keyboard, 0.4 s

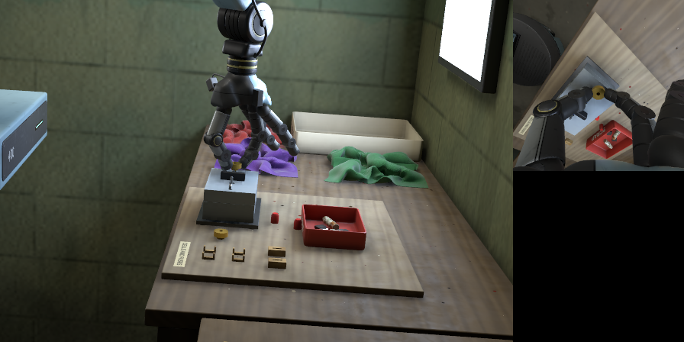R -11 420 1669, 0 100 1, 79 0 61, 18, tips 0 -22 175, 30 123 158, 0 19 177, -30 126 155. Camera 1326, 2 26 97, 100 -7 0

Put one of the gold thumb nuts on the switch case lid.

> d1 e45 x14
